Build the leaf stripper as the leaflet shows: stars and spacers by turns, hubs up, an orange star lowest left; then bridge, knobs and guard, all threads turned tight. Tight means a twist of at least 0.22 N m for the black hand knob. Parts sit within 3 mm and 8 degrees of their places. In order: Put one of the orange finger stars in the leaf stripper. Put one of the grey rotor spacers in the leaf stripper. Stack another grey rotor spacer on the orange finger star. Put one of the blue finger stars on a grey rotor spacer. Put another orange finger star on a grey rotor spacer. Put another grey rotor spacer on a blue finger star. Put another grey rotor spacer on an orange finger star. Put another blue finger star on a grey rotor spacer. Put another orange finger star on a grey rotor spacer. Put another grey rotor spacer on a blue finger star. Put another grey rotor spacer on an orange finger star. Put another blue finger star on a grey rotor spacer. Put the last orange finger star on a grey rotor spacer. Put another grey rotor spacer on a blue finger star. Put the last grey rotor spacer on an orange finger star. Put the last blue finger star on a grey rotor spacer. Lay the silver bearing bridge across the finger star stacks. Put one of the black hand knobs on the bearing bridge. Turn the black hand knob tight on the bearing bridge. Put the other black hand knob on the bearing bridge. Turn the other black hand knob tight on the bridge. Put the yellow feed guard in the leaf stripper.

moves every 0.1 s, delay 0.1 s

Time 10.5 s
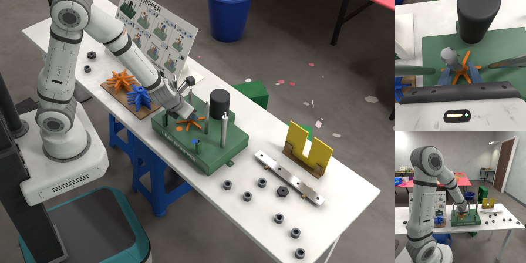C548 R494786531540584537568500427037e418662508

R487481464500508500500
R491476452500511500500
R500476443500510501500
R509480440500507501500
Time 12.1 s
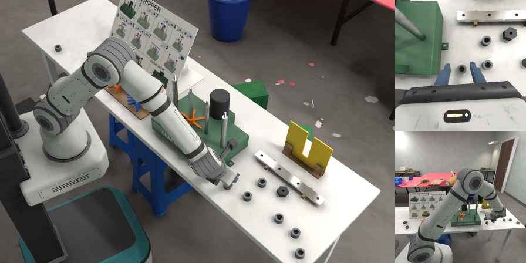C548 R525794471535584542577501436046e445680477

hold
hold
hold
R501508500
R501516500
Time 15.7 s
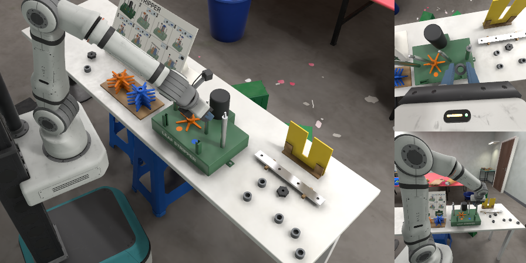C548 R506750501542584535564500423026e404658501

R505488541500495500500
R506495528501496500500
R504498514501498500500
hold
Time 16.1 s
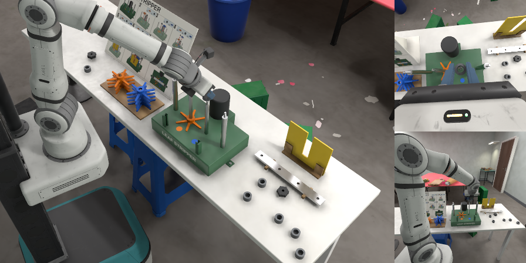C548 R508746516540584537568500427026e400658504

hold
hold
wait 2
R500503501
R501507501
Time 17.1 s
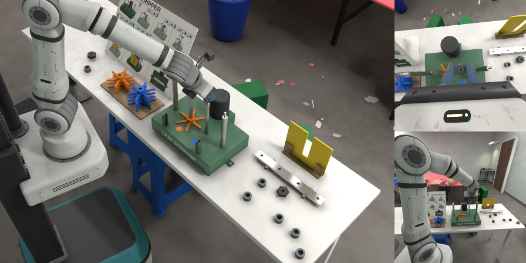C548 R508750517540584537569500427026e403658504

R500526500
R500532500
R500539500
R500543500
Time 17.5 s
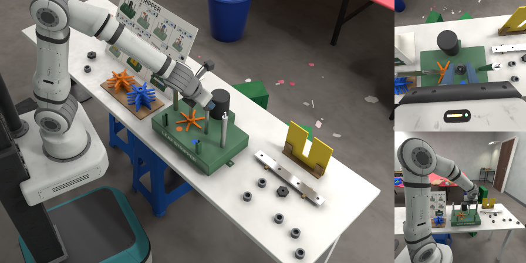C548 R508760517540584537569500427026e409659504

R500546500
R500545500
R500541500
R499536500
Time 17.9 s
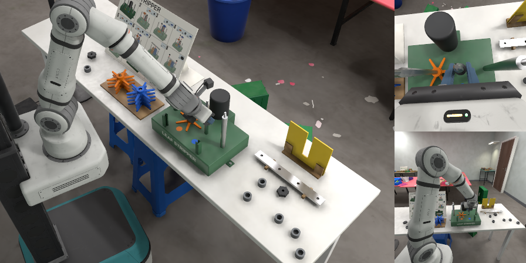C548 R508778517540584538569500427026e421663503

R499525500
R500514500
hold
R500501500
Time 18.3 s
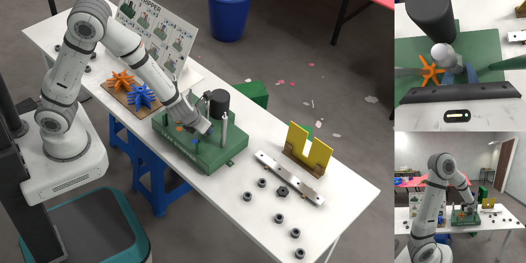C548 R508790517540584537569500427026e429666502

hold
hold
R500500500500500500510
R500500500500500500509
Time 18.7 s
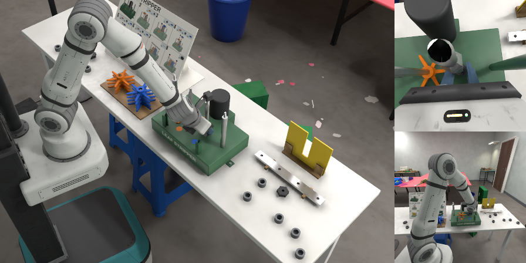C548 R508790517540584537569500427026e430666502

hold
hold
R500499500
R499493499
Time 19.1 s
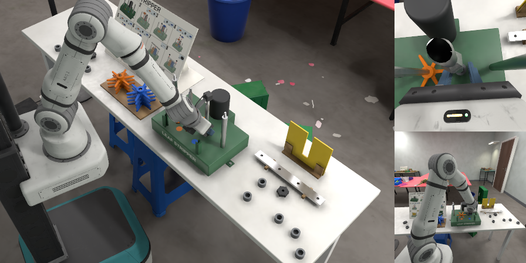C548 R508790517540584537569500427035e430666502

R498486497
R493479489500502500500
R489475480500505500500
R491469467500508500500
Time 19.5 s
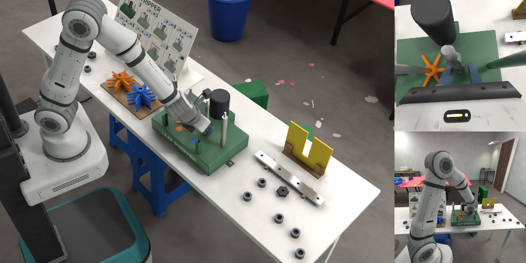C548 R507785515540584537568500427035e425664501

R497467457500510500500
R511471452500509500500
R525479451500507500500
R538491453500505501500
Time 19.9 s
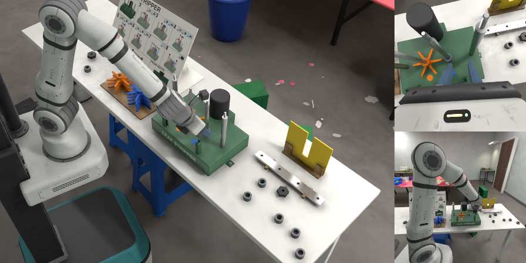C548 R506772499545583532558500419035e414661499

R546501457
R551512464499499500500
R553521471499497500511
R553529478500495499500
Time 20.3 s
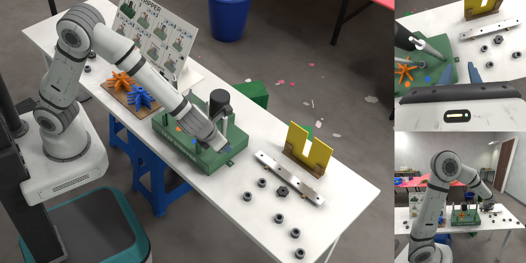C548 R524772482545584530556500417035e428667491

R551534484500495499500
R547538490500495499500
R542538495500495499500
R532531498500496499500
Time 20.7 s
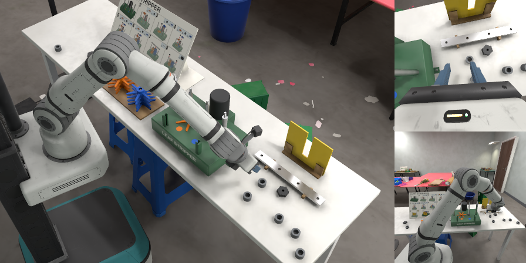C548 R545785474543584533561500421046e449682482

R521522500
R510511501
hold
R500500500500499500500
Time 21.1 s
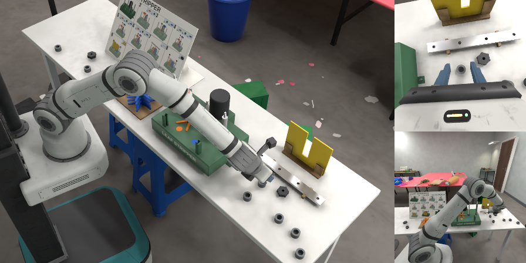C548 R555795473542584535564500423046e459693480

hold
hold
R500507500
R500515500
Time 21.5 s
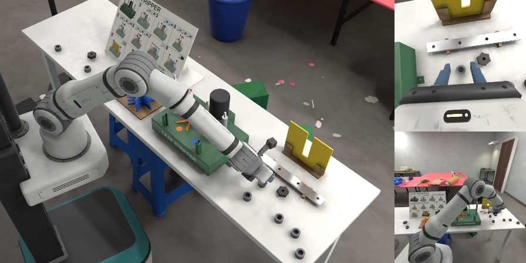C548 R555795473541584536565500424046e459693480

R500521500
R500520501
R500515500
R500509500
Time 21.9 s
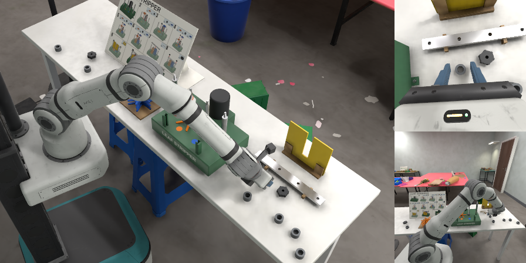C548 R555801473541584536565500424046e462696479

R500504500
hold
hold
R499500500500501500471
hold
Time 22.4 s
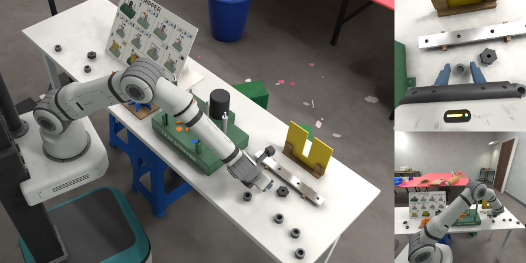C548 R555805474542584535565500424046e463698479

hold
hold
hold
hold
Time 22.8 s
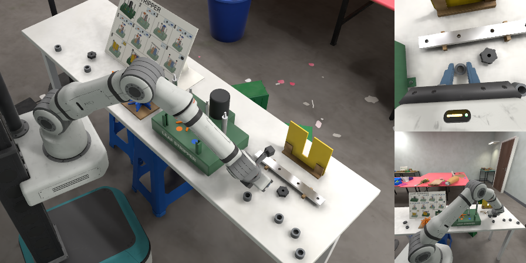C548 R555805474542584535564500423027e462697479

hold
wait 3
R501491501
R502480503500499500500
R503466509499498500500
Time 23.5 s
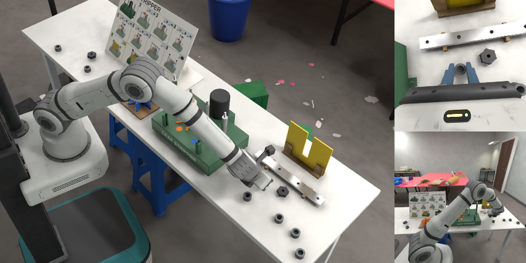C548 R555804474542584535564500423027e462697479

R503457517500497500500
R499449527500496500500
R493446534500495500500
R484448538
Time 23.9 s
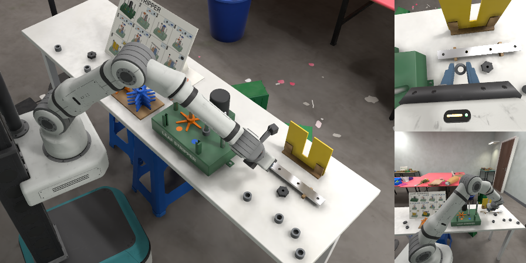C548 R555784482540584537567500426027e457689484

R477453541
R471457542
R467461542
R463465542500501500500
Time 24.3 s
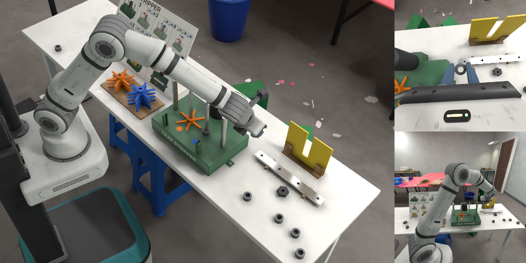C548 R545765499540584537569499427027e443675494

R460469542
R455472540501501501500
R452475538501501501500
R448479535
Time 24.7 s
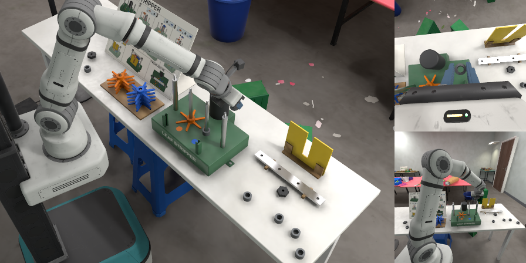C548 R528753515540584537567500426027e424664502

R446483533500500500500
R445487528
R447491523500498501500
R457495515
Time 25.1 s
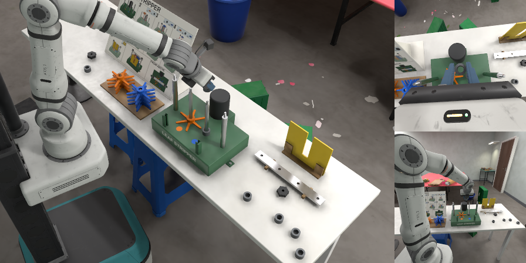C548 R505746528541584536567499426027e400658506

R470498508
R485500503500499500500
hold
hold
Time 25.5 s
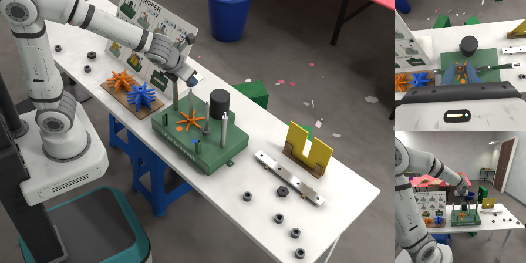C548 R494745531540584537568500427027e387657506

R501500500
hold
hold
R500503500
R500507500
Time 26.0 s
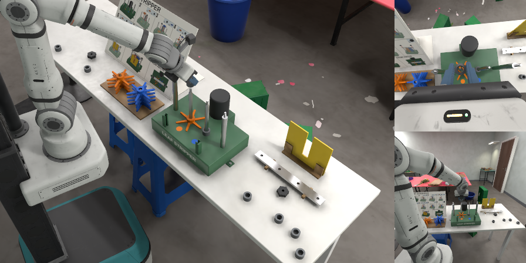C548 R494746531540584537569500427027e387657506

R500511500
R500514501
R500517500
R500520500
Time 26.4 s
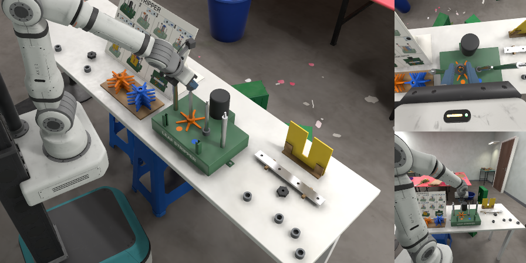C548 R494750532540584537569500427027e389657506

R500529500
R500538500
R500547500
R500551500
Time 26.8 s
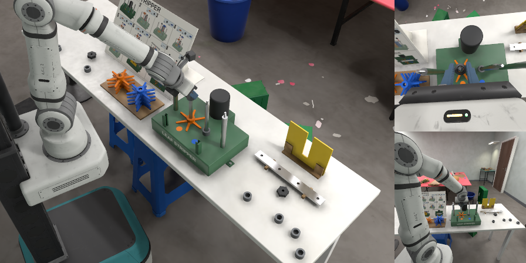C548 R494764532540584537569500427027e396657507

R500549500
R500543500
R500529500
R500516500
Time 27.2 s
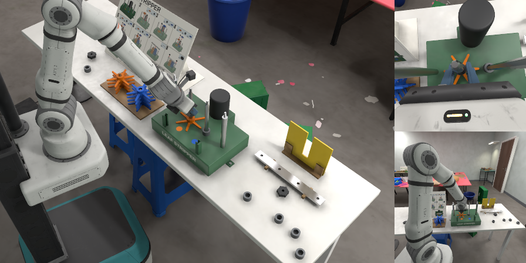C548 R495781532540584537569500427027e412660507

hold
hold
R500500500
hold
hold
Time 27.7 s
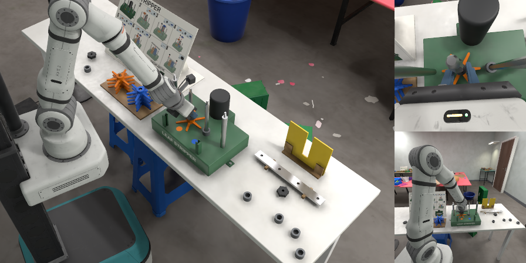C548 R494785532540584537569500427027e416661508

R500500500501500500510
R500500500501500500508
R500500500500500500500
hold
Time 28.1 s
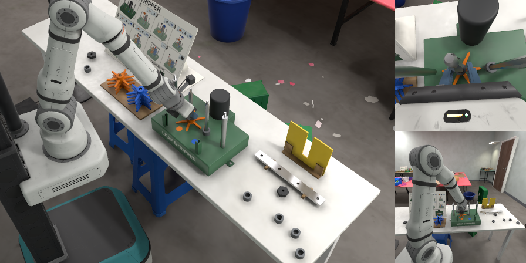C548 R494785532540583538569500427036e416661508

R500498500
R499493499500499500500
R495487496500498500500
R485482490500492500500
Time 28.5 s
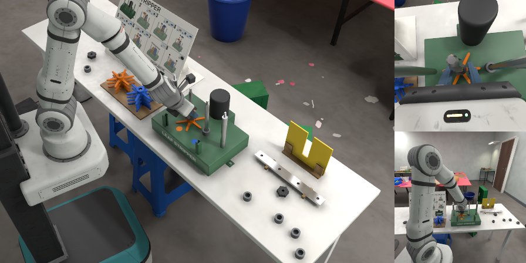C548 R494784531540584538569500428035e415661507

R473481485500484500500
R462481485500473500500
R456481489500464500500
R456484497500460501500
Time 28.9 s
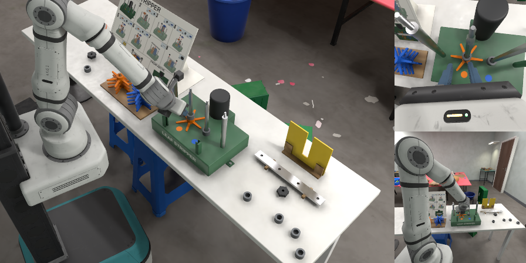C548 R485777527531583545583500444035e405658505

R459488504500459501500
R464493511500459501500
R468495514500459500500
R471497516500458500500
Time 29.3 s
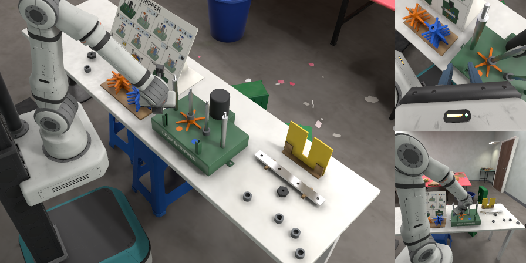C548 R466771528498584554600500505035e401658504

R474498518500458500513
R477500518500459501500
R479501518500460501500
R482502518500460501500
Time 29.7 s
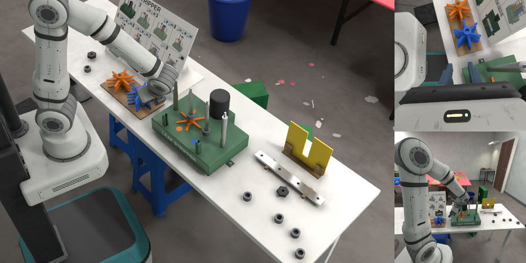C548 R456771535468584543580500560040e405658507

R484503519500459500500
R486504519500459500500
R487504520501460500500
R489504521501460501500
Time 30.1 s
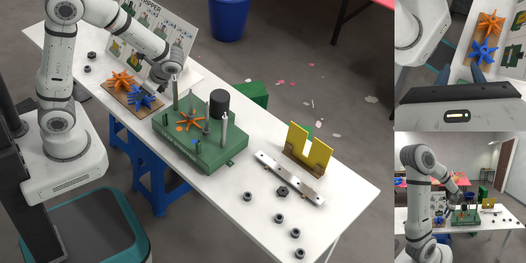C548 R449772543449584518534500594048e412660513

R491505522500460500500
R492507524500460500500
R494508525500460500500
R496509528500462500500
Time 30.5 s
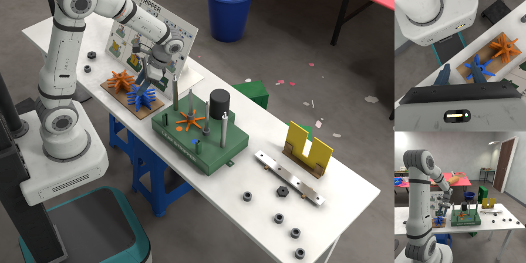C548 R445775552447584487476500597048e416663523

R498510530500465500500
R500509528500472500500
R501507522500481500500
R501504512501490500500
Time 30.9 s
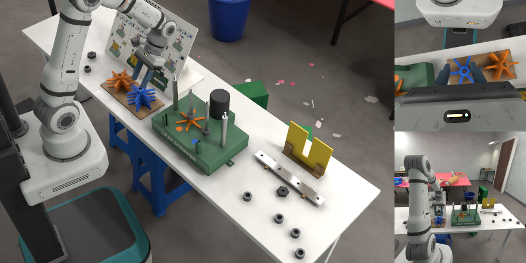C548 R445778564459584464435501576048e418667536

hold
hold
hold
R499508499
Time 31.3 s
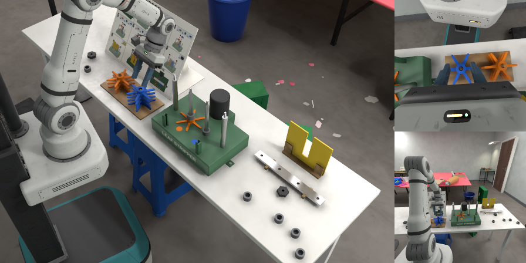C548 R445779565461584463431500573048e419668539

R499516498
R499521499
R499520499
R499515500
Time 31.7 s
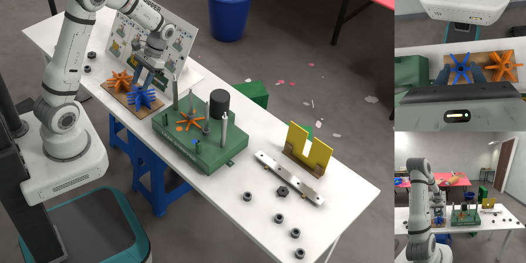C548 R444786565461584463431500573048e421669541

R500510500
R500504500
hold
hold
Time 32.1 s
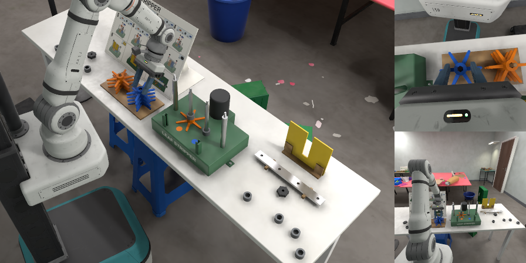C548 R444789565461584463431500573048e423671543

R500500500500500500471
hold
hold
hold
hold
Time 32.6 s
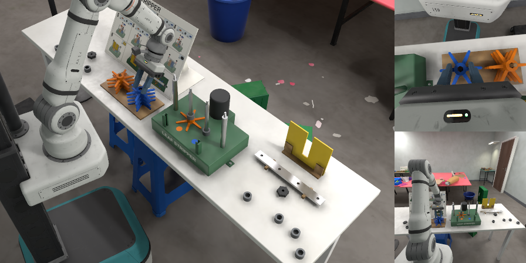C548 R444789565461584463431500573034e423671543

hold
hold
hold
R500489500
R500476500500502500500
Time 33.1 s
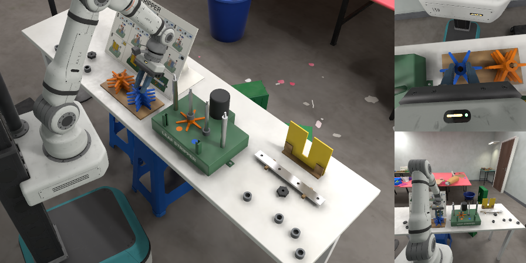C548 R444789565461584463431500573027e423671543

R502459498500511500500
R505449495500521501500
R510446492500531501500
R514451489500537500500
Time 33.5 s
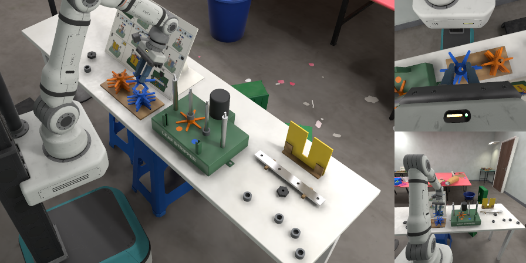C548 R446772564454584472447500585027e418666535

R517458488499540500500
R519465487499540501500
R520470486500540501500
R522474485500540500500
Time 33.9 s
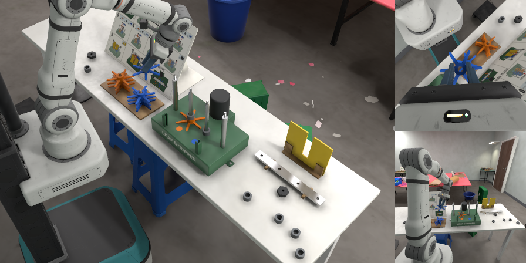C548 R453755559445584500501500600027e414662522

R522476485500540500500
R524479485500540500500
R525482484500540500500
R526484483500540499500
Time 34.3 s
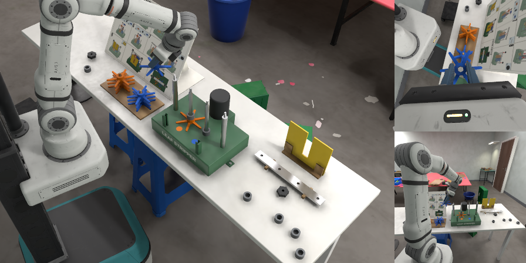C548 R463746553454584531556500583027e408659513

R528485482499540499500
R529486480499540500500
R530489478500540500500
R531491477500540500500
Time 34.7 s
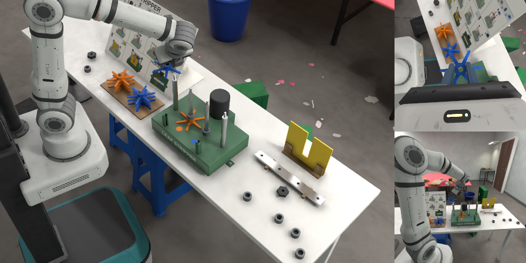C548 R474739545478584550592500539027e401658508

R533494475500540500500
R535496473499540499500
R537500470499541499500
R537504468500540499500
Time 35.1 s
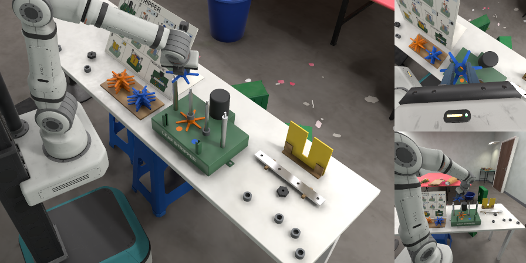C548 R488737534509584554598500482027e396657506

R539511466500539500500
R539516466499536500500
R531518472499527500500
R521516480499517499500
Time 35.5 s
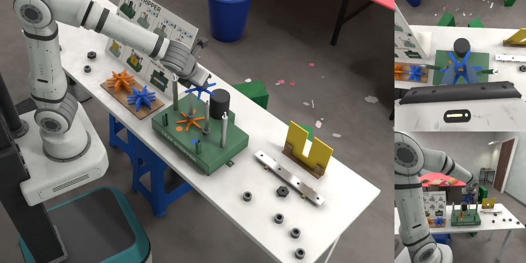C548 R504742521535584542576501435027e397657505

R511510490499508499500
hold
hold
R499500500
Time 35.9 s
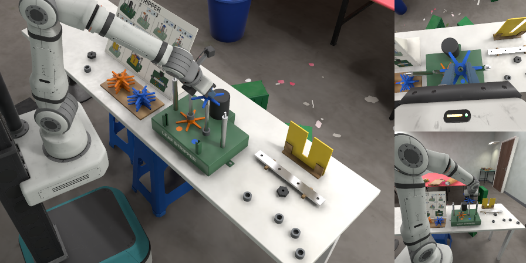C548 R508745517540584537568500427027e401658505

hold
R500503500500500501500
R500507501
R500512501
R499514500
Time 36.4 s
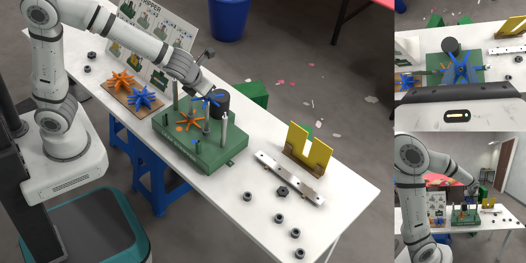C548 R508747517539584537568500427027e402658505

R500516500
R500520500
R500529500
R500538500
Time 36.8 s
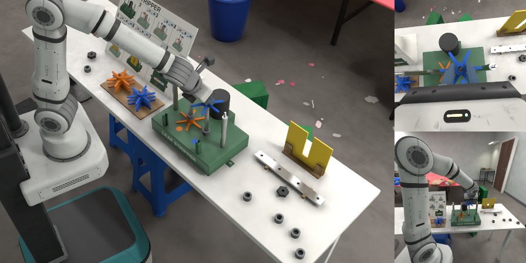C548 R508755517539584537568500427027e405658504

R500547500
R500551500
R499549500
R499543500
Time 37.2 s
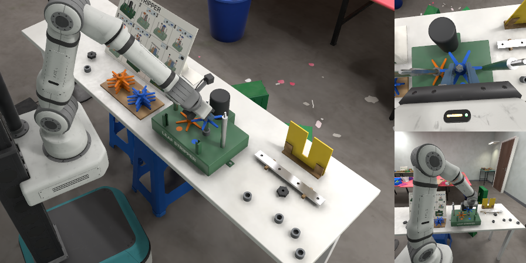C548 R508774517539584537568500427027e416661503

R499529500
R500516500
hold
hold
